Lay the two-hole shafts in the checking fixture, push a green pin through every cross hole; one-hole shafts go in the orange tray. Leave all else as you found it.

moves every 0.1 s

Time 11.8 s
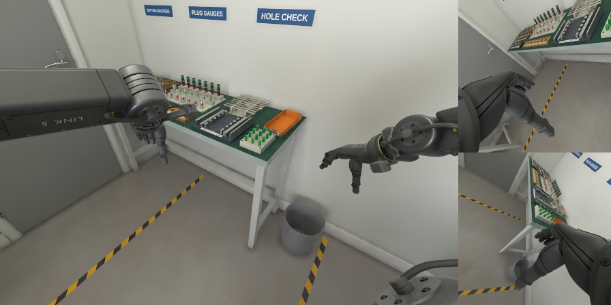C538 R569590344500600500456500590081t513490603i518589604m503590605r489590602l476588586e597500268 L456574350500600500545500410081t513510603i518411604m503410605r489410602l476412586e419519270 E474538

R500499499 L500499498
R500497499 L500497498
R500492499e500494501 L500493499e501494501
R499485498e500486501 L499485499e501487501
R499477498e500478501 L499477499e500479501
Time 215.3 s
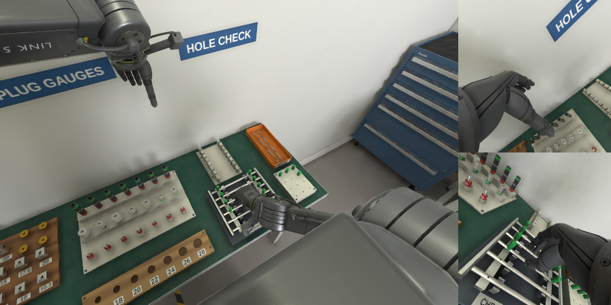C552 R512662325493599512451486586016t512525605i520554606m505553606r492534555l482533550e596604275 L452569351500600500548500412081t513510603i518411604m503410605r489410602l476412586e418514270 E471552

R557499535498500499500e532452525
R559500537498500498500
R560500537
R560500537499500498500
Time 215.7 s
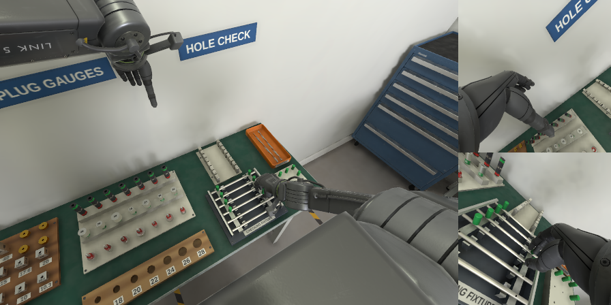C552 R530662337494599509451489586016t512525605i520553605m505553606r492534555l482533550e606589283 L452569351500600500548500412081t513510603i518411604m503410605r489410602l476412586e417514270 E471552

R560501537498500499500
R560501537
R559501537498500499500
R559501536499501498500
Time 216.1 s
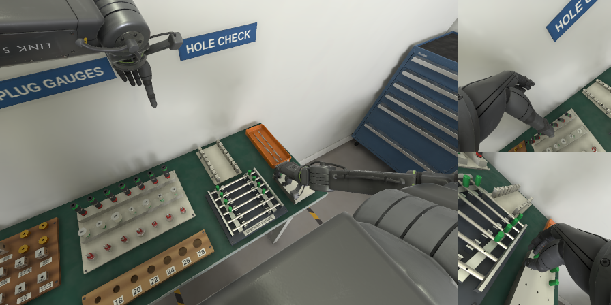C552 R549663349495600507450491586016t512525605i520553605m505553606r492534555l482533550e610575289 L452569351500600500548500412081t513510603i518411604m503410605r489410602l476412586e417514270 E471552

R555502534499501498500
R549504530
R539505523
R528505516
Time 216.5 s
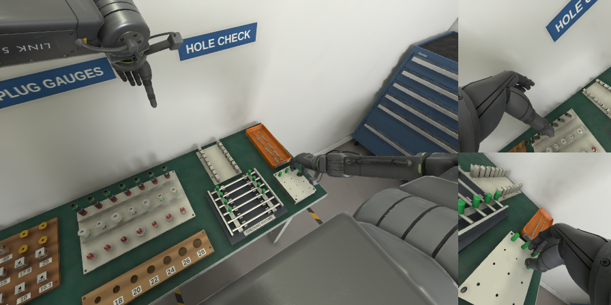C552 R566665359496600506451493587016t512525605i520553605m505553606r492534555l482533550e610569294 L452569351500600500548500412081t513510603i518411604m503410605r489410602l476412586e417514269 E471552

R517503508
hold
R503500499
hold
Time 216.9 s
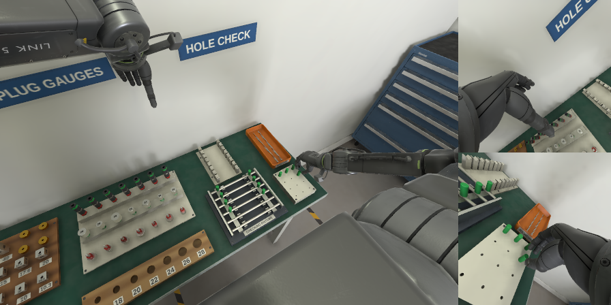C552 R570666362496600506451493587016t512525605i520553605m505553606r492534555l482533550e609569295 L452569351500600500548500412081t513510603i518411604m503410605r489410602l476412586e417514269 E471552

hold
hold
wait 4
R499498497
hold
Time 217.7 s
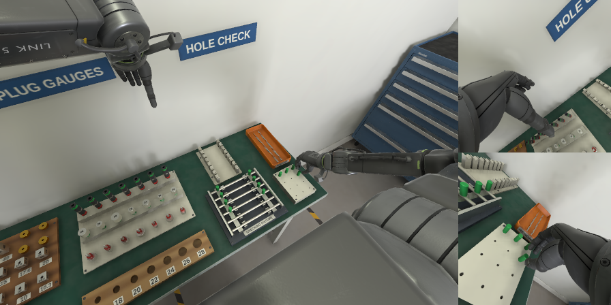C552 R570666362496600506451493587016t512525605i520553605m505553606r492534555l482533550e609569295 L452569351500600500548500412081t513510603i518411604m503410605r489410602l476412586e417514270 E471552

hold
hold
R500501498
R500504498
R500509498
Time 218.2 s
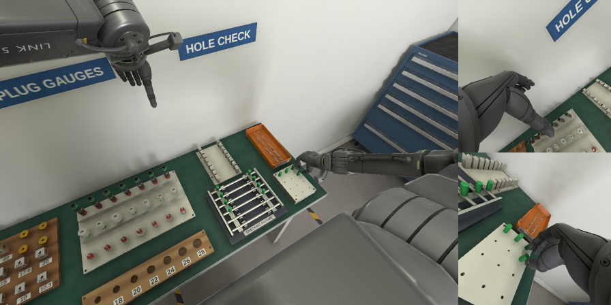C552 R570666362496600506451493587016t512525605i520553605m505553606r492534555l482533550e609569295 L452569351500600500548500412081t513510603i518411604m503410605r489410602l476412586e417514270 E471552

R500512498
R499511498
R499508498
R499504498
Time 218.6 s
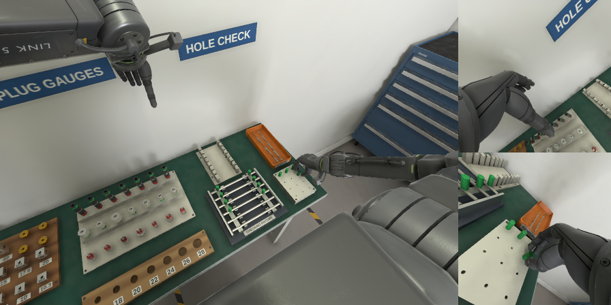C552 R570670361496600506451493587016t512525605i520553605m505553606r492534555l482533550e608573295 L452569351500600500548500412081t513510603i518411604m503410605r489410602l476412586e417514270 E471552

hold
hold
hold
Rt501505500i498495500m498494500
hold
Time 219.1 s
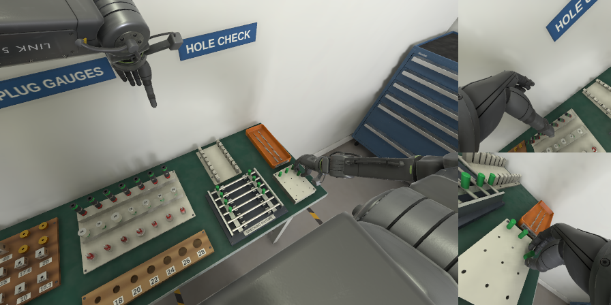C552 R570671361496600506451493587014t512526605i519553606m504552606r492534555l482533550e608574295 L452569351500600500548500412081t513510603i518411604m503410605r489410602l476412586e417514270 E471552

hold
Ri500497500
Rt501502499i500496499m500499499
Rt501503498i499494498
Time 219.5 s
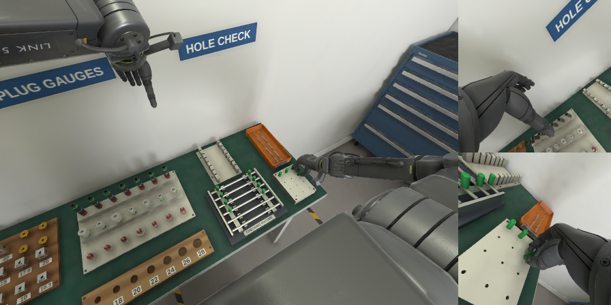C552 R570671361496600506451493587007t513529605i518549606m503547606r492534555l482533550e608574295 L452569351500600500548500412081t513510603i518411604m503410605r489410602l476412586e417514270 E471552

Rt501505498i499494498
Ri499493497
Rt501507498
Rt501508498
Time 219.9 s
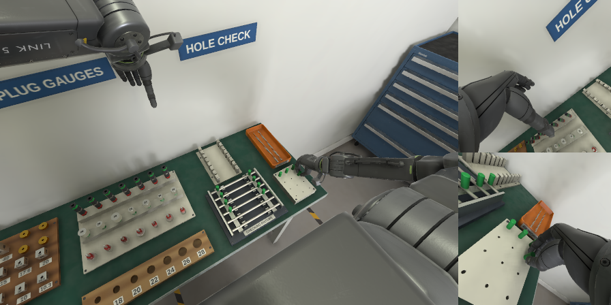C552 R570671361496600506451493587006t512528604i517547605m503547605r492534555l482533550e608574295 L452569351500600500548500412081t513510603i518411604m503410605r489410602l476412586e417514269 E471552

hold
hold
R500496498
R500492498
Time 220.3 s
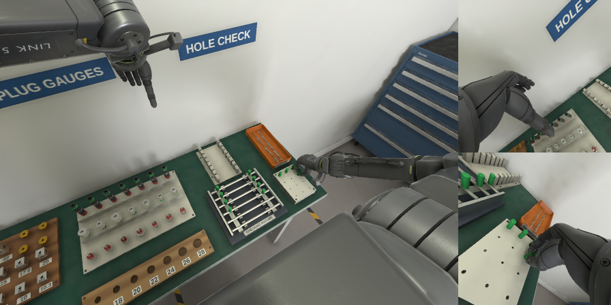C552 R570671361496600506451493587006t512529604i517548605m503547605r492534555l482533550e608573295 L452569351500600500548500412081t513510603i518411604m503410605r489410602l476412586e417514270 E471552

R500484498
R500477497
R497470495
R493467491
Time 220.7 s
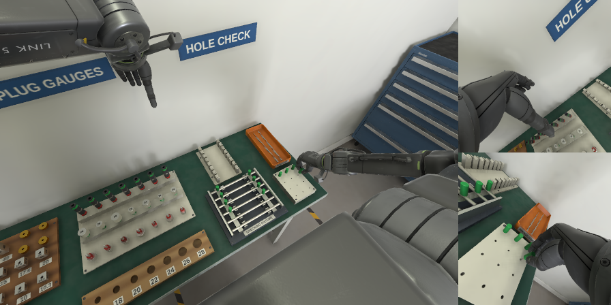C552 R570665361497600506451493587006t512529604i517548605m503547605r492534555l482533550e609568295 L452569351500600500548500412081t513510603i518411604m503410605r489410602l476412586e417514269 E471552

R482468484
R470473475e509489486
R458480465e508503481
R451488458e506518477
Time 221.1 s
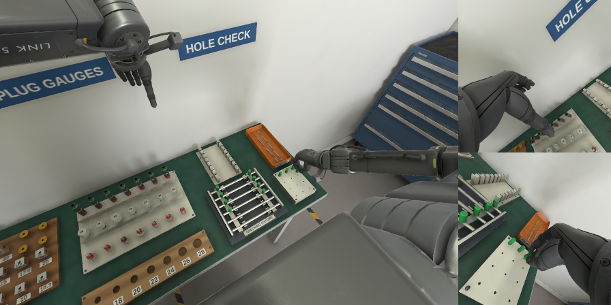C552 R564657357497600506451493587006t512529604i517548605m503547605r492534555l482533550e612563291 L452569351500600500548500412081t513510603i518411604m503410605r489410602l476412586e417514269 E471552

R448494454e502526479
R446499454e499534479
R450503458
R456508463
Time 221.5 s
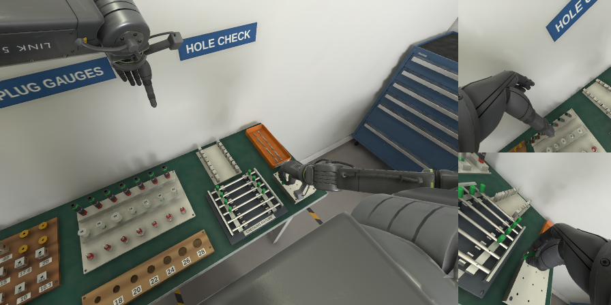C552 R546656341497600506451493587006t512529604i517548605m503547605r492534555l482533550e613573284 L452569351500600500548500412081t513510603i518411604m503410605r489410602l476412586e417514270 E471552

R466510471
R476509480
R486506488
R493503494
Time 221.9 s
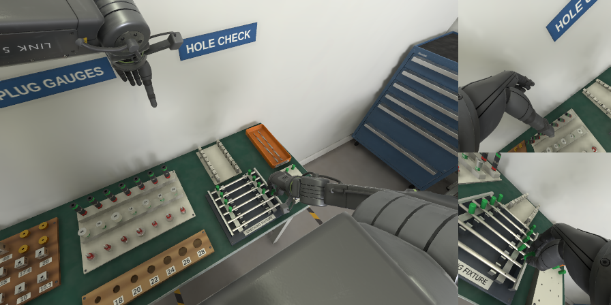C552 R537659334497600506451493587006t512529604i517548605m503547605r492534555l482533550e610583280 L452569351500600500548500412081t513510603i518411604m503410605r489410602l476412586e417514270 E471552

hold
hold
hold
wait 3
R501499499
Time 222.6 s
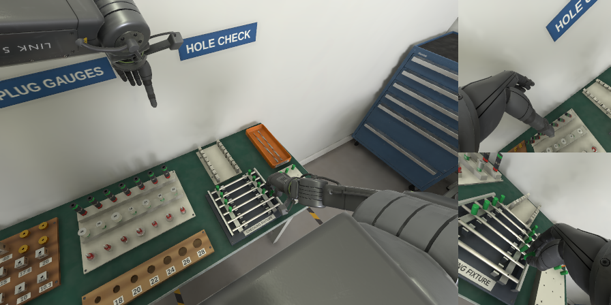C552 R536659333496600506451493587006t512529604i517548605m503547605r492534555l482533550e610584279 L452569351500600500548500412081t513510603i518411604m503410605r489410602l476412586e417514270 E471552

hold
hold
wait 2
R498502498500500499500
R496504498500500498500
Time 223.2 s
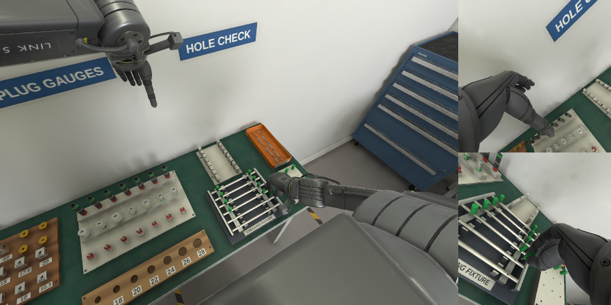C552 R537659334497600506451493587006t512529604i517548605m503547605r492534555l482533550e610583279 L452569351500600500548500412081t513510603i518411604m503410605r489410602l476412586e417514270 E471552

R495507497499500496500
R494509497499500495500
R495508497
R496506497500500497500
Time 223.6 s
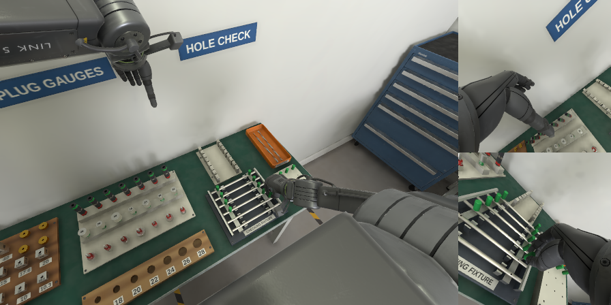C552 R535662333501600505451496587006t512529604i517548605m503547605r492534555l482533550e608587280 L452569351500600500548500412081t513510603i518411604m503410605r489410602l476412586e417514270 E471552

R498503497500500498500
hold
hold
hold
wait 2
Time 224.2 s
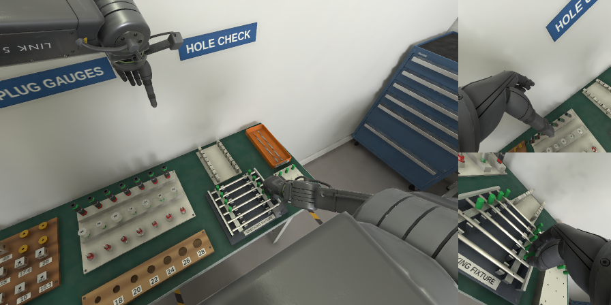C552 R535663333503600505451497587006t512529604i517548605m503547605r492534555l482533550e607588280 L452569351500600500548500412081t513510603i518411604m503410605r489410602l476412586e417514270 E471552

hold
R500501499
R499503500
R499504500
R500504499
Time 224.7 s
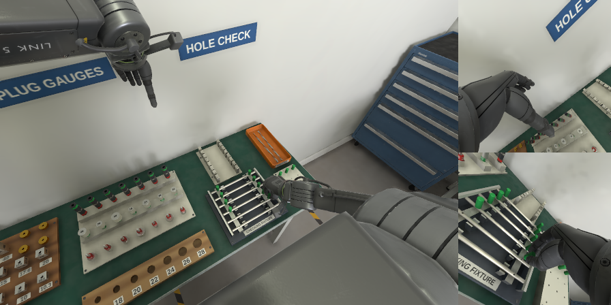C552 R535664333503600505451497587006t512529604i517548605m503547605r492534555l482533550e607589280 L452569351500600500548500412081t513510603i518411604m503410605r489410602l476412586e417514270 E471552

hold
hold
hold
hold
hold
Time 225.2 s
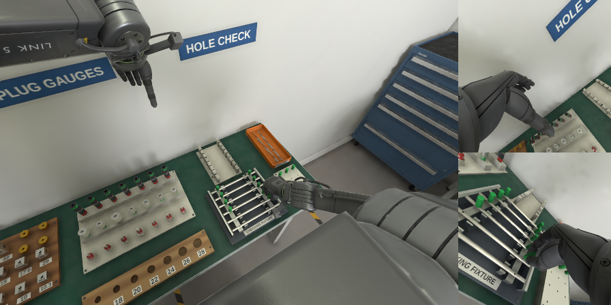C552 R535664333503600505451497587006t512529604i517547605m503547605r492534555l482533550e607589279 L452569352500600500548500412081t513510603i518411604m503410605r489410602l476412586e418514270 E471552

R499502499501500499500
R499504498
R499506498
R499507498
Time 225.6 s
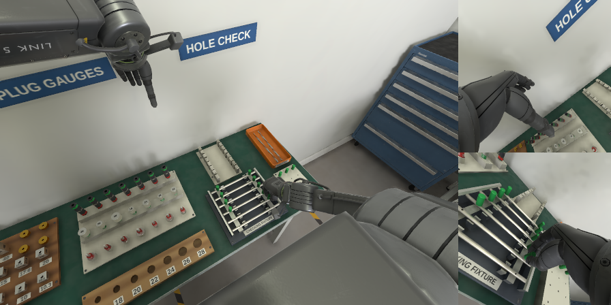C552 R535665333504600506451497587006t512529604i517547605m503547605r492534555l482533550e606591279 L452569352500600500548500412081t513510603i518411604m503410605r489410602l476412586e418514270 E471552

R500506499
R500504499
R500502499500500499500
hold
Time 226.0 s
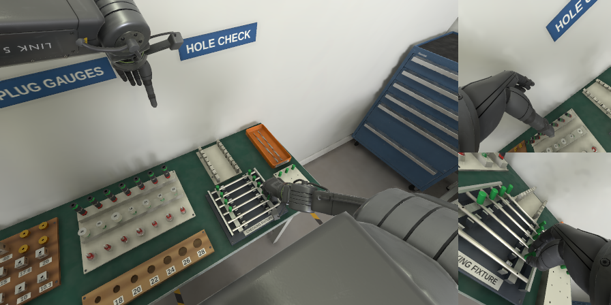C552 R535667333504600506450497587006t512529604i517547605m503547605r492534555l482533550e606592278 L452569352500600500548500412081t513510603i518411604m503410605r489410602l476412586e418514270 E471552

hold
hold
Rt501500500i500500501
Rt501500500i500500501
R500499499t500499500i500500499m500501500
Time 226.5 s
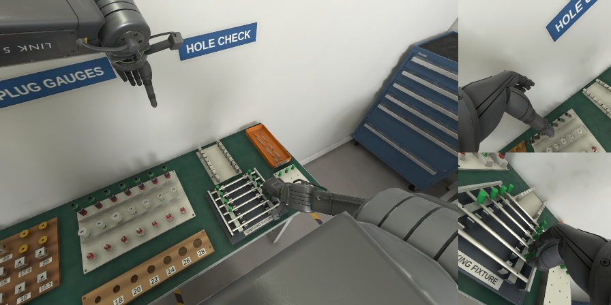C552 R535667333504600505450497587007t512528604i517549606m503547605r492534555l482533550e605592279 L452569352500600500548500412081t513510603i518411604m503410605r489410602l476412586e418514270 E471552

R500496499i500500499m500502500
R501489498501500501500t499498500i500502499m500503500
R503483497502500503500t500498500
R508483495504500507500
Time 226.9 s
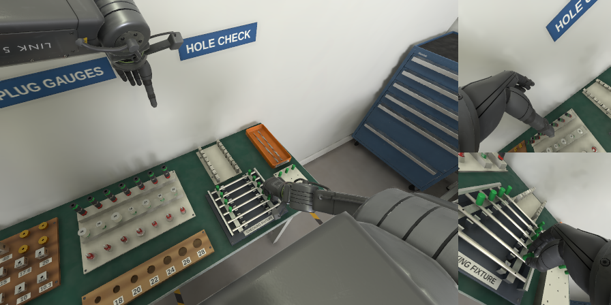C552 R535664333503600506451496587011t512527604i517550605m503550605r492534555l482533550e607590278 L452569351500600500548500412081t513510603i518411604m503410605r489410602l476412586e418514270 E471552

R513489493506499510500i501502500m500502500
R513500493506500509500m501502500
R510509494504500506500i502502500m502502500
R505514496502500503500
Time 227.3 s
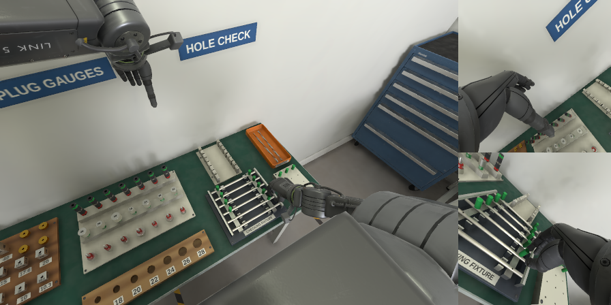C552 R538663331494599512451487586014t512526604i518552605m504552605r492534555l482533550e609587272 L452569351500600500548500412081t513510603i518411604m503410605r489410602l476412586e417514270 E471552

R502515498
R500514498i501501501
R500512498i501501501
R500511497i501503502e497505501
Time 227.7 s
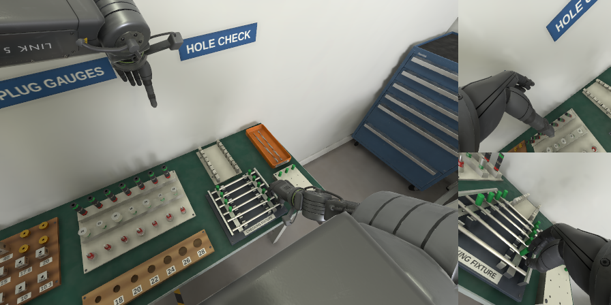C552 R539666332492599513451485586013t512526604i519550604m505553605r492534555l482533550e609589270 L452569352500600500548500412081t513510603i518411604m503410605r489410602l476412586e418514270 E471552

Ri501504502
hold
Ri501505502
Ri502506503
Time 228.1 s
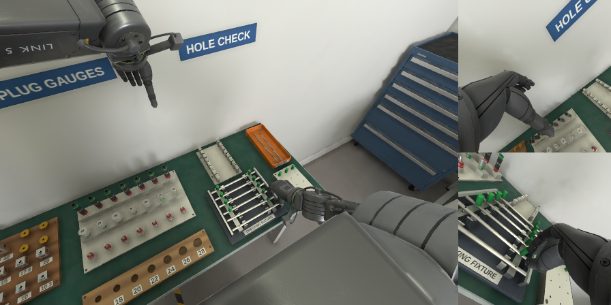C552 R539666332491599514451484586013t512526604i519550604m505553605r492534555l482533550e609589271 L452569352500600500548500412081t513510603i518411604m503410605r489410602l476412586e418514271 E471552

hold
R501508498i502507503
R501505498i502508503
R502499500i502508503
R503492505
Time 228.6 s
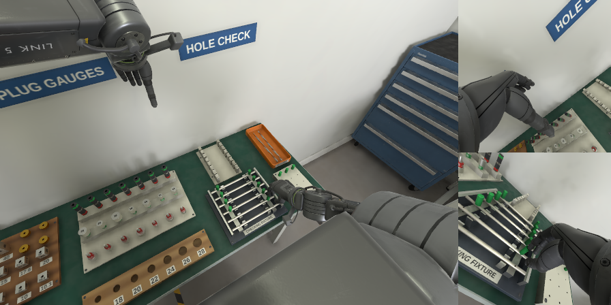C552 R539665332492599513451485586016t512526604i521555606m505553605r492534555l482533550e609589271 L452569352500600500548500412081t513510603i518411604m503410605r489410602l476412586e418514271 E471552

R507488516498500498500
R512488531497500498500i500501500
R518493544496500497500i499496498
R522499554495500497500
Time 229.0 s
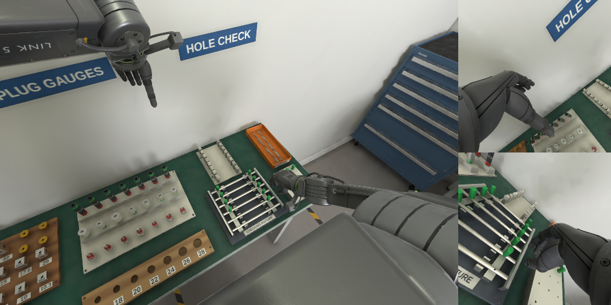C552 R543663341494599509451489586016t512526604i521555606m505553605r492534555l482533550e610583279 L452569352500600500548500412081t513510603i518411604m503410605r489410602l476412586e417514270 E471552

R523503556496500497500i499496499
R523505552497500498500
R519505541
R513504528
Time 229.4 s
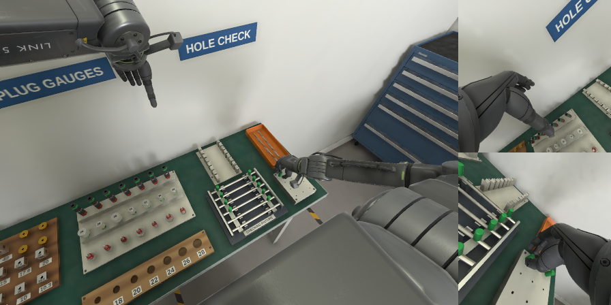C552 R550665357496600505450493586015t512526604i520553606m505553605r492534555l482533550e607578292 L452569351500600500548500412081t513510603i518411604m503410605r489410602l476412586e417514269 E471552

R508503516
hold
R501500502
hold
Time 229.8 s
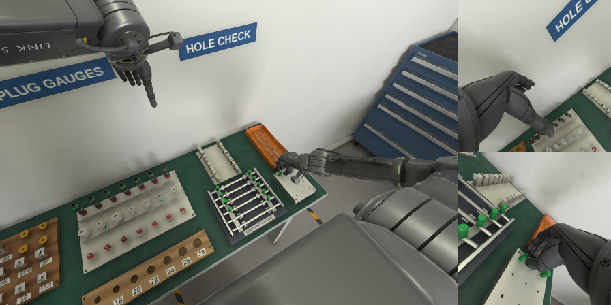C552 R551666360496600506450493587015t512526604i520553606m505553605r492534555l482533550e606578295 L452569351500600500548500412081t513510603i518411604m503410605r489410602l476412586e417514270 E471552

hold
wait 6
R499500498
hold
hold
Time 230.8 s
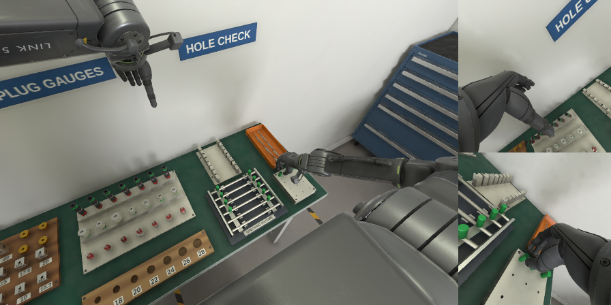C552 R551666360496600506450493587015t512526604i520553606m505553605r492534555l482533550e606578295 L452569351500600500548500412081t513510603i518411604m503410605r489410602l476412586e417514270 E471552

R500499498
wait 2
R500501498
R500504499
R500509499
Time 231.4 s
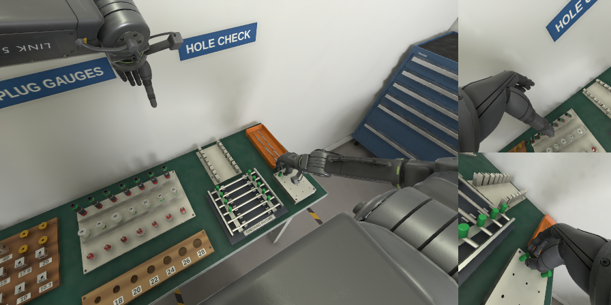C552 R551666360496600506450493587015t512526604i520553606m505553605r492534555l482533550e606579295 L452569351500600500548500412081t513510603i518411604m503410605r489410602l476412586e417514270 E471552

R499512499
R499511498
R499508498
R500504499
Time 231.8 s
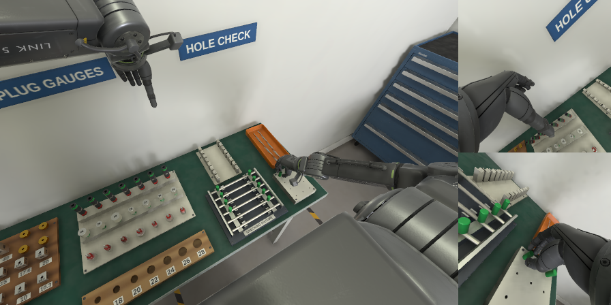C552 R551670360496600506450493587015t512526604i520553606m505553605r492534555l482533550e605582294 L452569351500600500548500412081t513510603i518411604m503410605r489410602l476412586e417514270 E471552

R500502499
hold
hold
hold
Rt501504500i498495500m498494500
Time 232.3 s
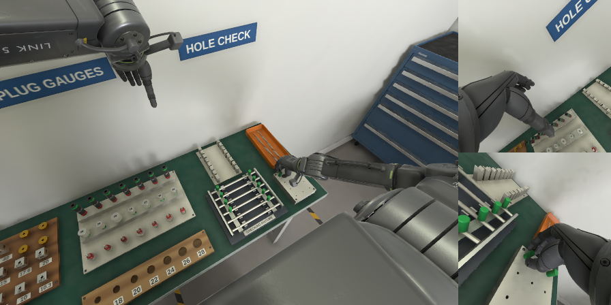C552 R551671360496600506450493587015t512526604i520553606m505553605r492534555l482533550e604582294 L452569351500600500548500412081t513510603i518411604m503410605r489410602l476412586e417514270 E471552

hold
Rm499495500
hold
Rt500503500i499497499
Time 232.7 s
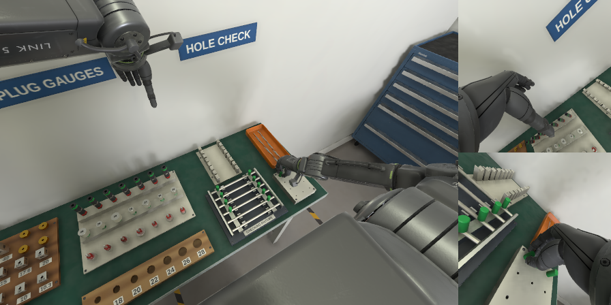C552 R551671360496600506450493587007t513528605i518549606m503547605r492534555l482533550e604582294 L452569351500600500548500412081t513510603i518411604m503410605r489410602l476412586e417514270 E471552

Rt500505499i499495497
Rt501506499
Rt501507498i499495497
Rt502508498i500494498
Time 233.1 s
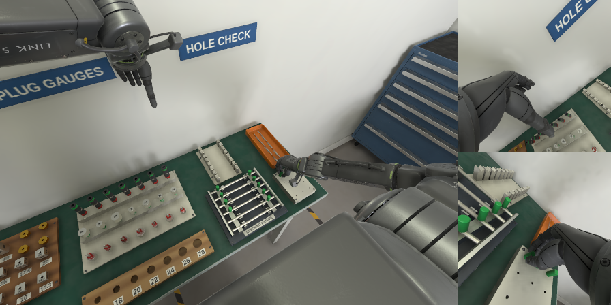C552 R551671360496600506450493587006t512529605i517549605m503547605r492534555l482533550e604582294 L452569351500600500548500412081t513510603i518411604m503410605r489410602l476412586e417514270 E471552

hold
hold
R499496498
R499492498
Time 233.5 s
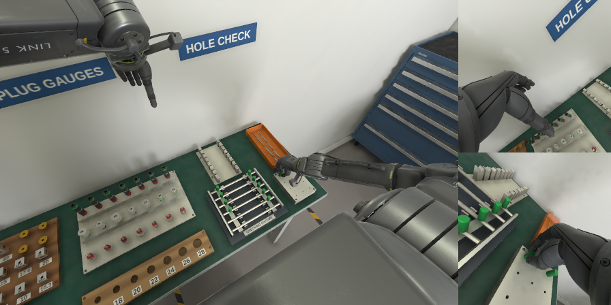C552 R551671360496600506450493587006t512530605i518549605m503547605r492534555l482533550e604582294 L452569351500600500548500412081t513510603i518411604m503410605r489410602l476412586e417514270 E471552

R500485498
R499477498
R496468495
R491463490
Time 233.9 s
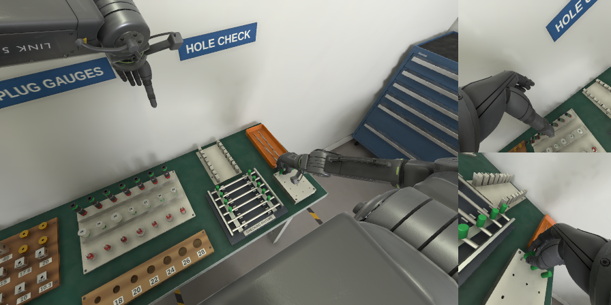C552 R551665360496600506450493587006t512530605i518549605m503547605r492534555l482533550e606578295 L452569351500600500548500412081t513510603i518411604m503410605r489410602l476412586e417514270 E471552

R480466479
R469473469
R459483459e501508492
R453491453500500500500
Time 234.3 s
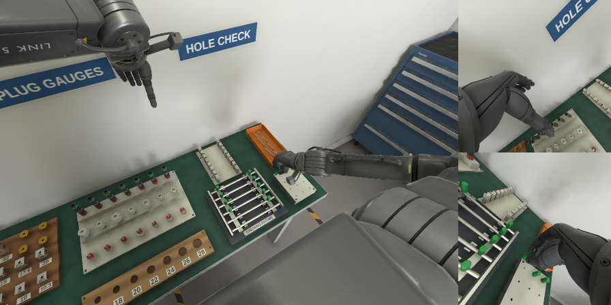C552 R543656352496600506450493587006t512530605i518549605m503547605r492534555l482533550e608573294 L452569351500600500548500412081t513510603i518411604m503410605r489410602l476412586e417514270 E471552

R450496450
R449498449
R449498449
R449499450
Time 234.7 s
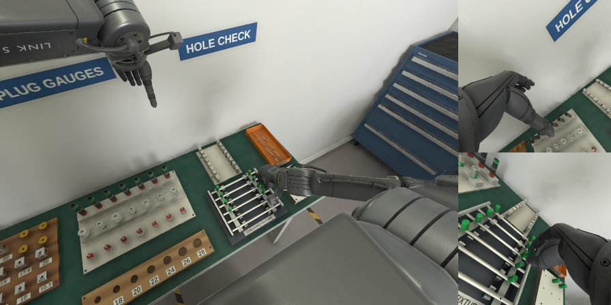C552 R527655337497600506451493587006t512530605i518549605m503547605r492534555l482533550e606586288 L452569351500600500548500412081t513510603i518411604m503410605r489410602l476412586e417514270 E471552

R449500451
R451503453e471548478
R457506458
R464509465
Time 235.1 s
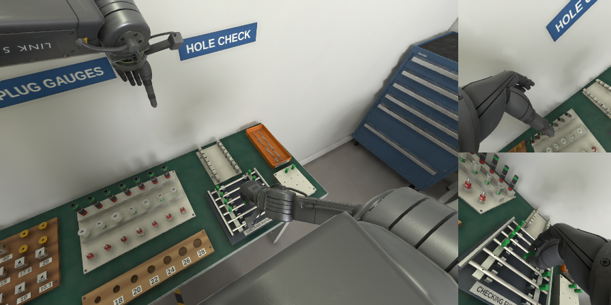C552 R512656322497600506451493587006t512530605i518549605m503547605r492534555l482533550e597601280 L452569351500600500548500412081t513510603i518411604m503410605r489410602l476412586e418514270 E471552

R475510474
R484508483
R492505491
hold
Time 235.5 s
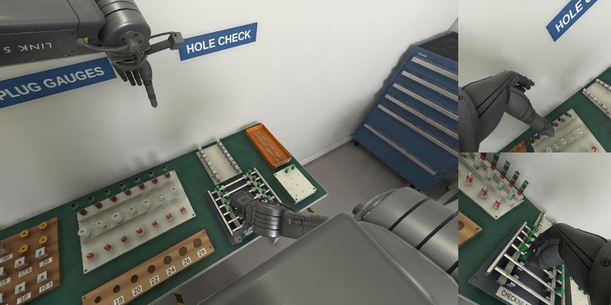C552 R505659316497600506450493587006t512530605i518549605m503547605r492534555l482533550e592608276 L452569352500600500548500412081t513510603i518411604m503410605r489410602l476412586e418514270 E471552

hold
hold
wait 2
R499502498500500499500
R498504498499500497500
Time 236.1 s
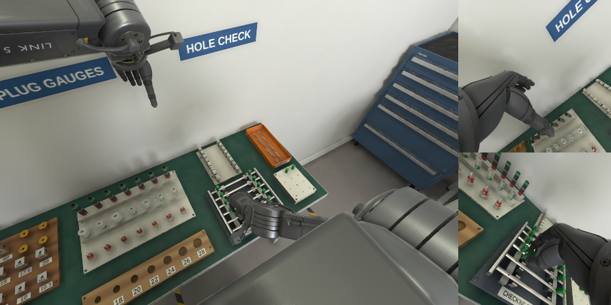C552 R505659316497600506450494587006t512530605i518549605m503547605r492534555l482533550e592608275 L452569352500600500548500412081t513510603i518411604m503410605r489410602l476412586e418514270 E471552

R497508497499500495500
R496509497498500494500
R497509498498500494500
R497506498498500495500
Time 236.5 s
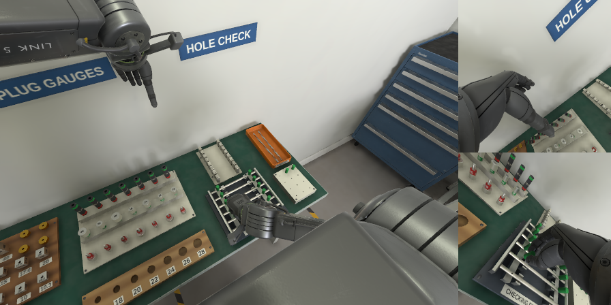C552 R504662315503600503450498587006t512530605i518549605m503547605r492534555l482533550e589611276 L452569352500600500548500412081t513510603i518411604m503410605r489410602l476412586e418514270 E471552

hold
hold
R500500499
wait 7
R500500500
hold
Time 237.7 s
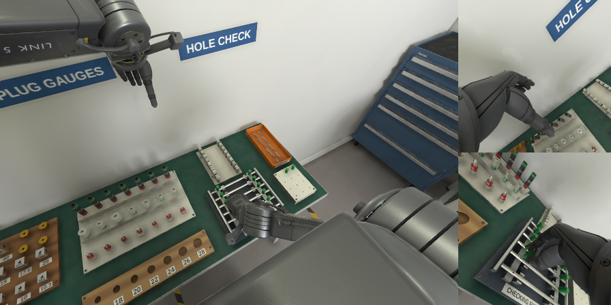C552 R504663315505600503450500587006t512530605i518549605m503547605r492534555l482533550e587612276 L452569351500600500548500412081t513510603i518411604m503410605r489410602l476412586e418514270 E471552

hold
R499499499
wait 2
R499501499
R499503499
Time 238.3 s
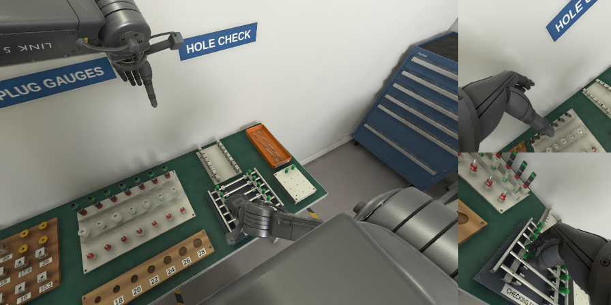C552 R504663315505600503450500587006t512530605i518549605m503547605r492534555l482533550e587612276 L452569351500600500548500412081t513510603i518411604m503410605r489410602l476412586e418514270 E471552

R499504499
R500503499
hold
hold
